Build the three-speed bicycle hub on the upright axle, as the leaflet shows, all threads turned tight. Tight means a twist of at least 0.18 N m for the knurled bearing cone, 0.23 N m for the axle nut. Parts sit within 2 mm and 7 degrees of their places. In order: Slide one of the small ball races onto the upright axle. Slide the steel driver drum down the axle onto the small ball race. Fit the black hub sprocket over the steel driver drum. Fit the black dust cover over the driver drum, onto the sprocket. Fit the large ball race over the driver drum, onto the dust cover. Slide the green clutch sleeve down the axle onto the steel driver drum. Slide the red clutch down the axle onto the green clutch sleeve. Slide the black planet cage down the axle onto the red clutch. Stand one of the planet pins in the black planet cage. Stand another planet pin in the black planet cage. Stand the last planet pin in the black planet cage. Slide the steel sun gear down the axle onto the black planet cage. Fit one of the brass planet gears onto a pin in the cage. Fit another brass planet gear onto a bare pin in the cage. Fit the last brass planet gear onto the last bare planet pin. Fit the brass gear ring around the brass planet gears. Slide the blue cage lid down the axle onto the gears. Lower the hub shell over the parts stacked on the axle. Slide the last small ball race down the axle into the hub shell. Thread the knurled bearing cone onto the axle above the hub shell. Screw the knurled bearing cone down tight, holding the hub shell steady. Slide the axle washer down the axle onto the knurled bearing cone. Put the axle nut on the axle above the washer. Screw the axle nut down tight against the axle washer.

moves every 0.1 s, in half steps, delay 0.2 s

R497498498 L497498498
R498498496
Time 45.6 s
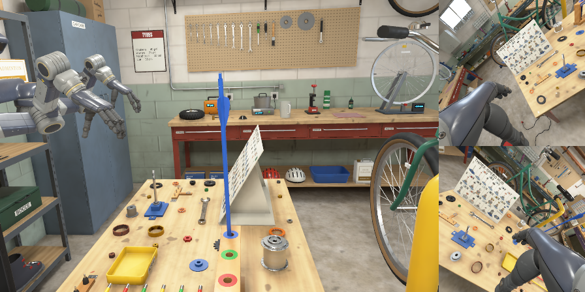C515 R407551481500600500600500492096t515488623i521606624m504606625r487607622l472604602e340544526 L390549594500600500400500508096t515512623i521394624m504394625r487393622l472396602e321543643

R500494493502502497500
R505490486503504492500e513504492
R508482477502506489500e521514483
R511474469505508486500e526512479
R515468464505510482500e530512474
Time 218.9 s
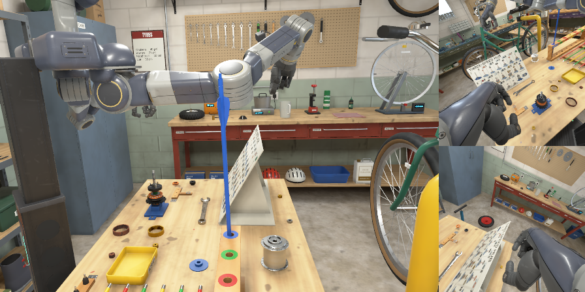C515 R541529516474596504514499599013t517527607i517566608m507544574r490540566l479539560e504514439 L419551561492594468403500523009t518470606i518435608m506456574r490459566l478460559e340553596

L515448513506482499500
L510466507503488499500
L503484502
L500494500
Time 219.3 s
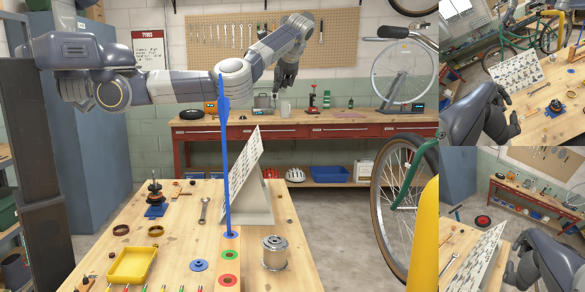C515 R543529516474596505517500598013t517527607i517566608m507544574r490540566l479539560e504513439 L423535566498596473400500505009t518470606i518435608m506456574r490459566l478460559e343535604

hold
hold
R498500499
R498504499 L498504499
R498512499e501512503 L497512498e500510500
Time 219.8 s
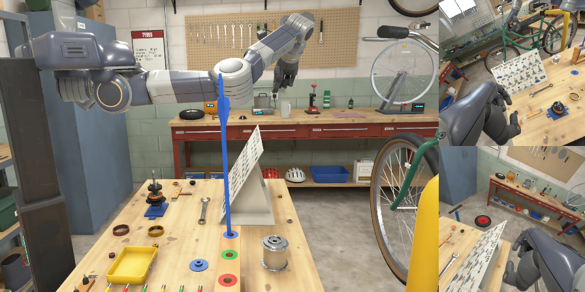C515 R543529516474596505517500598013t517527607i517566608m507544574r490540566l479539560e504513439 L423533567499596473400500503009t518470606i518435608m506456574r490459566l478460559e343535605

R497520498e501522503 L497522498e502520501
R497528498e501530503 L498530499e503530502
R498534499e501536503 L498536499e503536502
R498542499e501544503 L498544499e502544501
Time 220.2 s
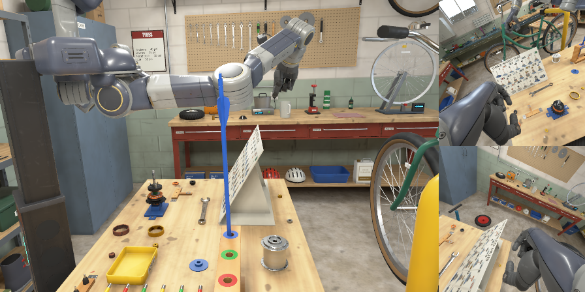C515 R543532515474596505517500599013t517527607i517566608m507544574r490540566l479539560e504516439 L423537567499596473400500503009t518470606i518435608m506456574r490459566l478460559e342537604

R498550499e501550503 L498550499e501550498
R498554499e500552500 L497554498e499554497
R497550498e500548500 L497550498e501550498
R497542498e501544503 L498544499e502544501
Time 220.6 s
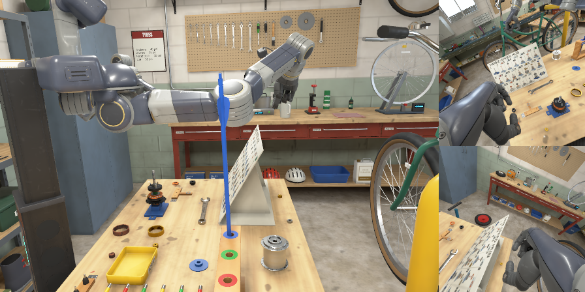C515 R543543516474596505517500598013t517527607i517566608m507544574r490540566l479539560e504526439 L423548567499596473400500504009t518470606i518435608m506456574r490459566l478460559e342547604

R498542499e501544503 L498544499e502544501
R498542499e501544503 L497544501e503544499
R498540499e501542503 L497540501e503540502
R497538501e501542503 L498538499e503540502
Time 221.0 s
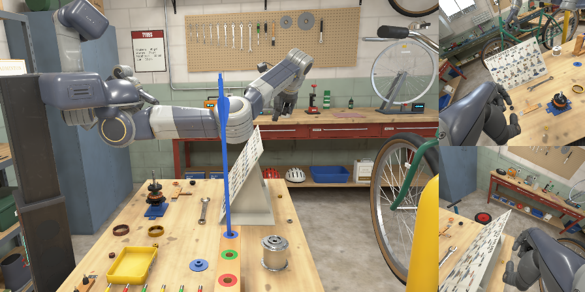C515 R543554515474596505517500598013t517527607i517566608m507544574r490540566l479539560e504536438 L423558567499596473400500504009t518470606i518435608m506456574r490459566l478460559e342558604

R496540499e501544503 L497540498e503542502
R497542498e501544503 L497544498e502544501
R499544497e501544503 L498544499e502544501
R498542499e501544503 L498542499e503542502
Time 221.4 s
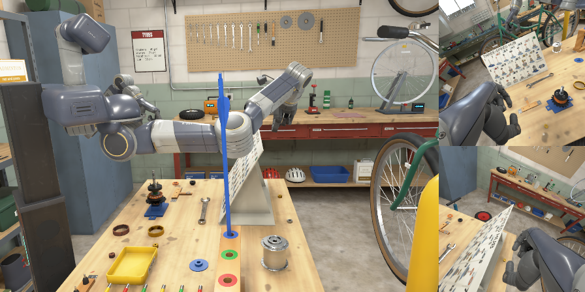C515 R543563516474596505517500598013t517527607i517566608m507544574r490540566l479539560e504546439 L423568567499596473400500504009t518470606i518435608m506456574r490459566l478460559e342567604

R497542501e501544503 L498542499e503542502
R498544499e501546503 L498544499e503544499
R498540499e501542503 L498540499e503540499
R497536498e501538503 L498538499e502538501
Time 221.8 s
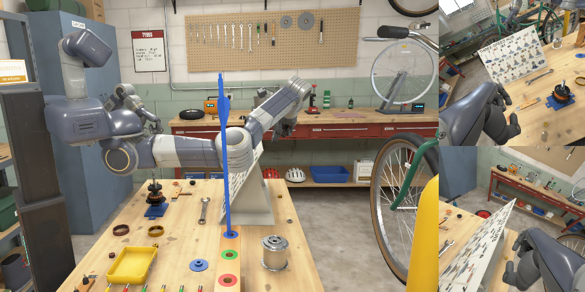C515 R543573516474596505517500598013t517527607i517566608m507544574r490540566l479539560e504556439 L423578567499596473400500503009t518470606i518435608m506456574r490459566l478460559e342577604

R497538498e501540503 L498540499e502540501
R498540499e501542503 L497540498e503540502
R498542499e501544503 L498542499e502544501
R498544499e501544503 L498544499e503544499
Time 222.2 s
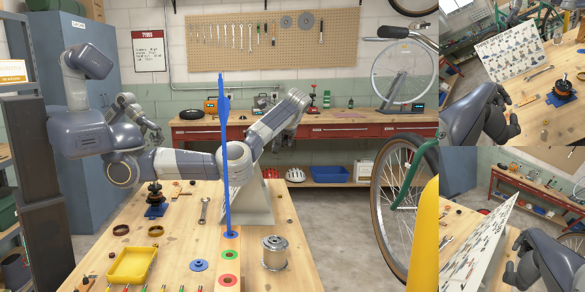C515 R543582515474596505517500598013t517527607i517566608m507544574r490540566l479539560e504565438 L423587567499596473400500504009t518470606i518435608m506456574r490459566l478460559e342586604

R498542499e501542503 L498542499e503542499
R498536499e501538503 L498536499e503536502
R498526499e501534506 L498528499e504530505
R497518498e501524506 L498518499e505522503
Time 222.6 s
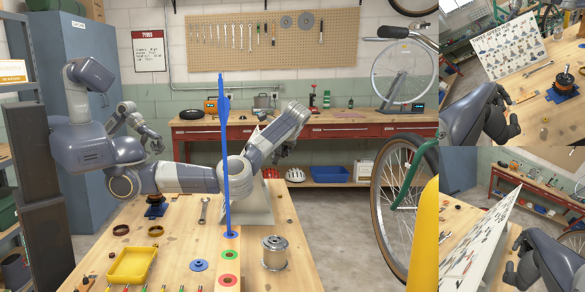C515 R543592515474596505517500598013t517527607i517566608m507544574r490540566l479539560e504574439 L423596567499596473400500503009t518470606i518435608m506456574r490459566l478460559e342596604

R496510499 L497510498e504512501
hold
hold
R498500499
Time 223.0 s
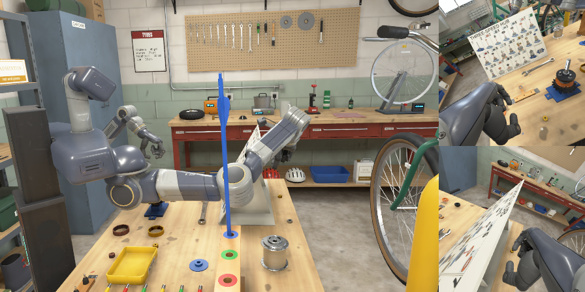C515 R543595516474596505517500598013t517527607i517566608m507544574r490540566l479539560e504580439 L423600566499596473400500504009t518470606i518435608m506456574r490459566l478460559e343601605

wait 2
R505504503501506506500
R513510506502514511500
R524524511504520515500
R534542518505524518500
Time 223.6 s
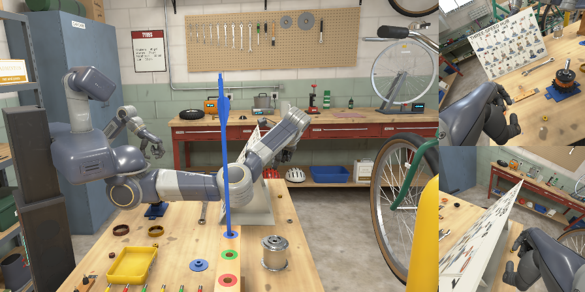C515 R543595516472596506519500598013t517527607i517566608m507544574r490540566l479539560e504580440 L423600566499596473400500504009t518470606i518435608m506456574r490459566l478460559e343601605

R538560526506524516500
R535572531505524513500
R525578538507528512500e501542513
R515578546507530512500
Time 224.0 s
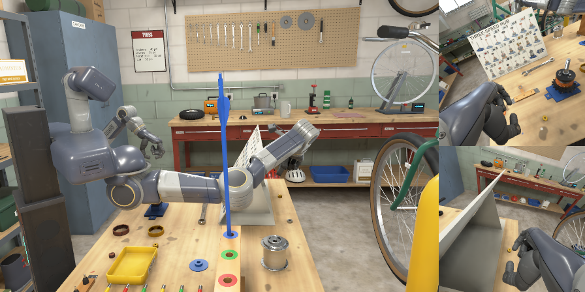C515 R550604520462591514535500594013t517527607i517566608m507544574r490540566l479539560e505585444 L423600566499596473400500503009t518470606i518435608m506456574r490459566l478460559e343601605

R505570542506526509500
R499556538506520506500
R496540527504516505500
R496524517503510502500
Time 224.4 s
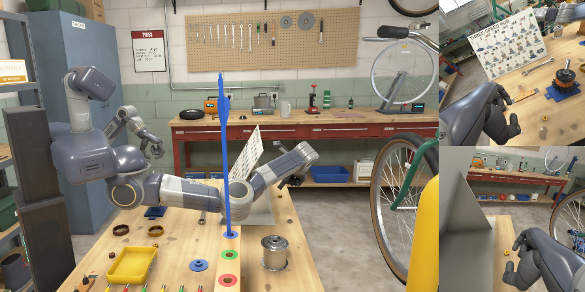C515 R554621530458587526553500585013t517527607i517566608m507544574r490540566l479539560e504595446 L423600566499596473400500504009t518470606i518435608m506456574r490459566l478460559e343601605

R498510506502506501500
hold
hold
R497508508
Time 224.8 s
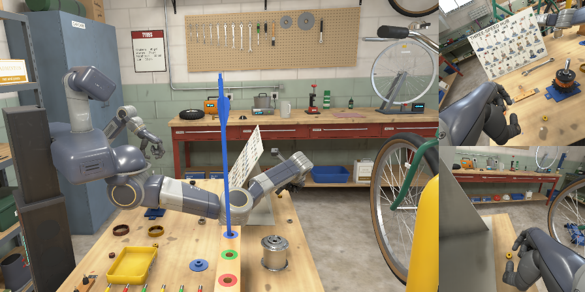C515 R554627535458585532560500580013t517527607i517566608m507544574r490540566l479539560e504600446 L423600566499596473400500504009t518470606i518435608m506456574r490459566l478460559e343601605

R497518515
R495526518500498500500
R498532518
R498530511
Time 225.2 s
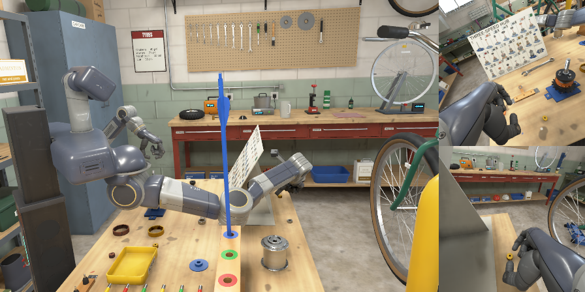C515 R554630537458585532560500580013t517527607i517566608m507544574r490540566l479539560e504601449 L423600566499596473400500504009t518470606i518435608m506456574r490459566l478460559e343601605

R498522503e498506503
R498512499 L498498499
hold
hold
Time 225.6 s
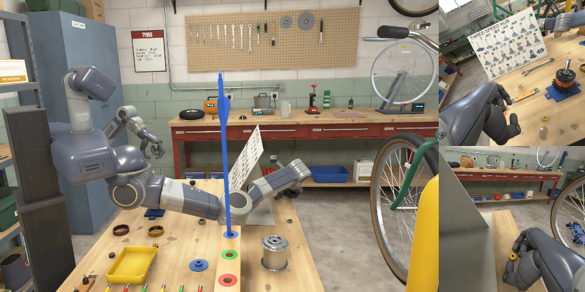C515 R553636539458585531560500580013t517527607i517566608m507544574r490540566l479539560e503603450 L423600567499596473400500504009t518470606i518435608m506456574r490459566l478460559e343601605

Rt500505500i500496500
Ri501495500 L498500499
Ri501495500
Rt500503500i501495500
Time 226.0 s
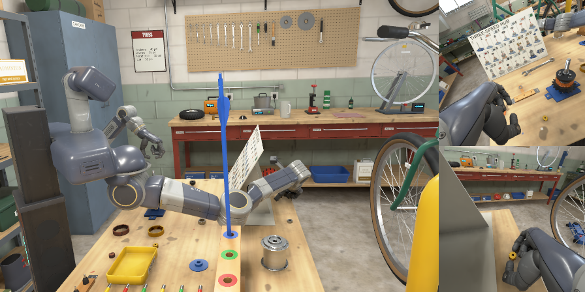C515 R554636539458585532560500580010t518529607i517565608m507544574r490540566l479539560e503603450 L423600567499596473400500504009t518470606i518435608m506456574r490459566l478460559e343601605

Ri501495500
Rt500502500i500495500
Rt500499499i500499499
Rt500502498i500497498m500500498r500500498l500500498
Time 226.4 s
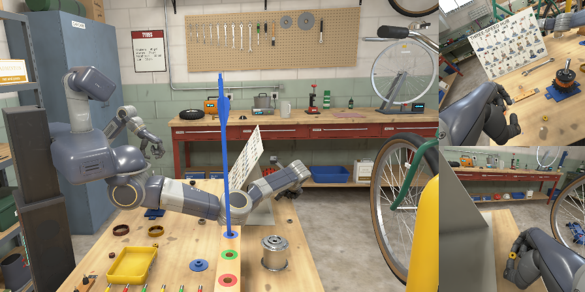C515 R554636539458585532560500580004t518532607i519559608m507544574r490540566l479539560e503603450 L423600567499596473400500504009t518470606i518435608m506456574r490459566l478460559e343601605

Rt500503497i501497497m500500497r500500497l501500497
Rt500502499i500499499
Rt500502499i501497499m500500497r500500497l501501497
Rm500500497r500500497
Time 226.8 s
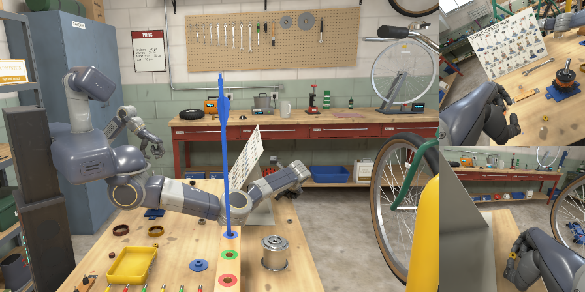C515 R554637539458585532560500580003t518533606i518559607m507544572r490540564l479539558e503603450 L423600567499596473400500504009t518470606i518435608m506456574r490459566l478460559e343601605

Rm500500497l500500498
Ri500496498m500500497r500501498l500501498
R498490499
R497478498
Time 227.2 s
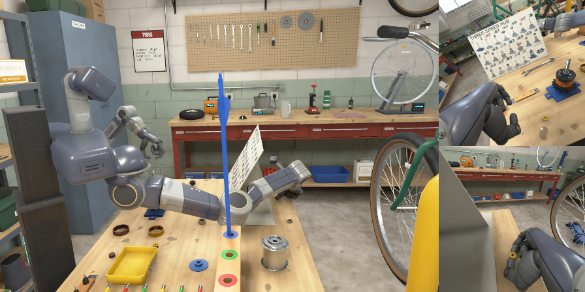C515 R554636539458585532560500580003t518533606i519559608m507544568r490540561l479540555e503603450 L423600567499596473400500504009t518470606i518435608m506456574r490459566l478460559e343601605

R497468491500498500500m500500499r500501499
R498458482500496500500
R499442470500492500500
R495432461500488500500
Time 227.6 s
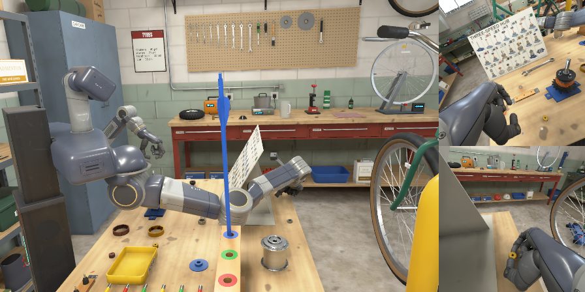C515 R554630537457585531559500581003t518533606i518559608m507544566r490541560l479541554e504600449 L423600567499596473400500504009t518470606i518435608m506456574r490459566l478460559e343601605

R488422453500484500500e502460482
R483418450502484501500e503456478
R477428455500484500500i501495498r500501499
R472442467500486500500t499502499m500500499l500500499
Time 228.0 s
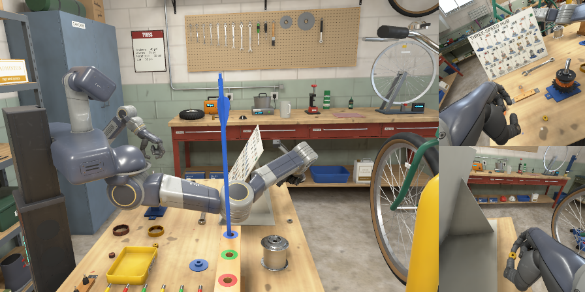C515 R552614528454585527550500587003t518533606i518559608m507544566r490541560l479541554e505592444 L423600567499596473400500504009t518470606i518435608m506456574r490459566l478460559e343601605

R473460479500490500500t499503498i501494497m500501498r500501498
R479478488499492502500t499502499r499501498l500501498
R487490494i501495498
Rt500501499i501496498
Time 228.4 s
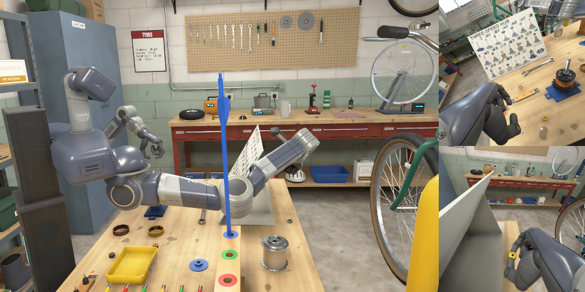C515 R547605523453585523543500590003t518533606i518559608m507545565r490542558l478541553e505589441 L423600567499596473400500504009t518470606i518435608m506456574r490459566l478460559e343601605

Rm500499501r500499501l500499501
hold
hold
R498494499 L498494499
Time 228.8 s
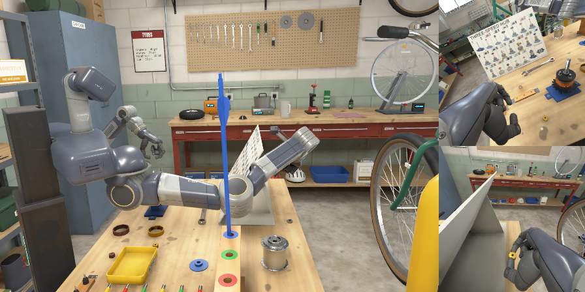C515 R546604522452585522542500591003t518533606i519559608m507544565r490542558l478541552e505589441 L423600567499596473400500504009t518470606i518435608m506456574r490459566l478460559e343601605

R498486499e500488500 L498486499e502486501
R496476499e500476500 L498478499e500476500
R497468498e500470500 L498470499e500470500
R498462499e501466503 L497462498e504464501
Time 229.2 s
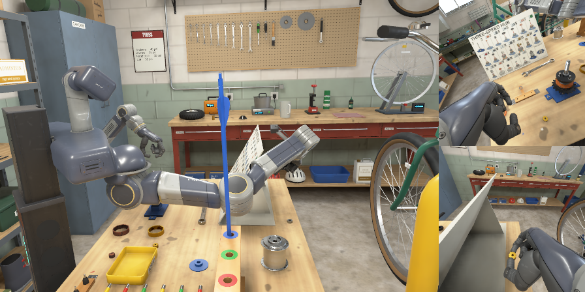C515 R546602522452585522542500591003t518533606i519559608m507544565r490542558l478541553e505587441 L423598567499596473400500504009t518470606i518435608m506456574r490459566l478460559e343600605

R498456499e499462504 L498456499e505460503
R498460499e501464503 L498460499e503462502
R498468499e501470503 L498468499e503468499
R497466501e501468503 L498468499e501468498
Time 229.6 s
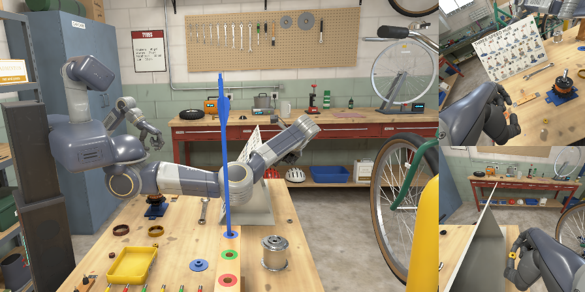C515 R546594522452585522542500591003t518533606i519559608m507544565r490542558l478541553e505579441 L423589567499596474400500504009t518470606i518435608m506456574r490459566l478460559e343592605

R497462501e501464503 L498464499e501464498
R498458499e501460503 L497458501e503460499
R497456498e500458500 L498456499e503458502
R498462499e500464500 L498462499e502464501
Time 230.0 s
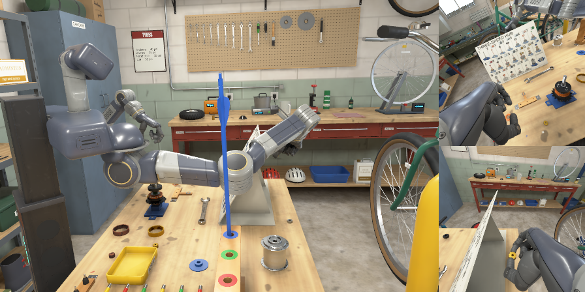C515 R546586522452585522542500591003t518533606i519559608m507544565r490542558l478541553e505572441 L423581567499596473400500504009t518470606i518435608m506456574r490459566l478460559e343584605

R498466499e501468503 L498466499e503466499
R498464499e501466503 L498466499e503466499
R498466499e500466500 L497466498e501466498
R498462499e499464502 L497462498e503464499
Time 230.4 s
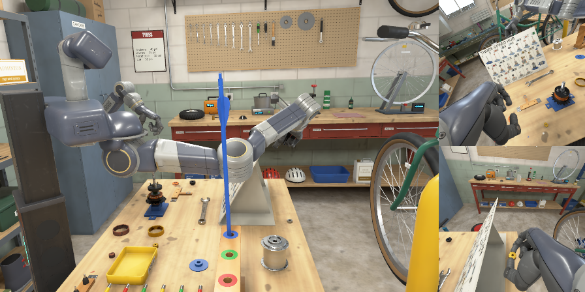C515 R546577522452585522542500591003t518533606i519559608m507544565r490542558l478541553e505561441 L423572567499596473400500504009t518470606i518435608m506456574r490459566l478460559e343573605

R497460498e501462503 L498460499e502460501
R497464498e501466503 L498466499e503466499
R498462499e501464503 L497462501e503464499
R498460499e501462503 L498460499e502460501
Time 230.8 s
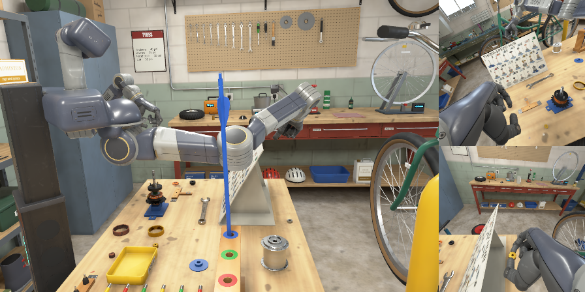C515 R546569522452585522542500591003t518533606i519559608m507544565r490542558l478541553e505553441 L423564567499596473400500503009t518470606i518435608m506456574r490459566l478460559e343565605

R498464499e501466503 L498466499e503466499
R497462498e499464502 L497464498e503464499
R496462499e500462500 L497462498e503462499
R498460499e501462503 L498462499e502462501
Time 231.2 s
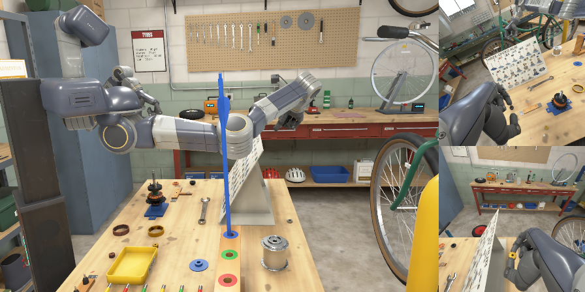C515 R546561522452585522542500591003t518533606i519559608m507544565r490542558l478541553e505547441 L423557567499596473400500503009t518470606i518435608m506456574r490459566l478460559e343559605

R498466499e501468503 L498466499e502466501
R497470501e501472503 L498472499e503472499
R498468499e501470503 L498468499e503470499
R498464499e501466503 L497466498e503466499
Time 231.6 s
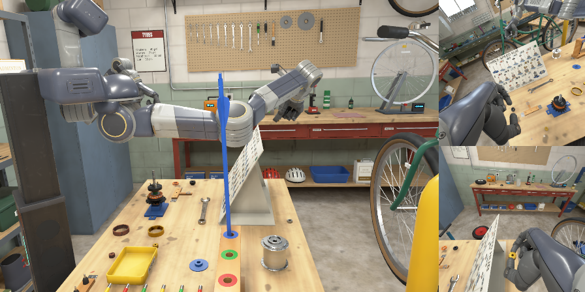C515 R546553522452585522542500591003t518533606i519559608m507544565r490542558l478541553e505538441 L423548567499596473400500503009t518470606i518435608m506456574r490459566l478460559e343550605

R497466498e499468502 L497466498e503468499
R497464498e499466502 L498464499e503464499
R498460499e501460503 L498460499e502460501
R498464499e501464503 L497464501e502464501
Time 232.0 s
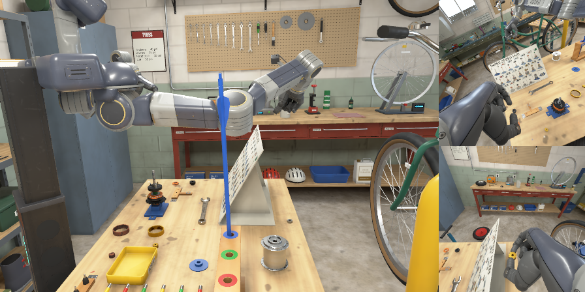C515 R546545522452585522542500591003t518533606i519559608m507544565r490542558l478541553e505530441 L423541567499596473400500504009t518470606i518435608m506456574r490459566l478460559e343542605

R496468499e501472503 L497470501e501470498
R496474499e500472500 L497476498e498474496
R498484499e500480500 L497484498e499482497
Re498492503 Le503496499
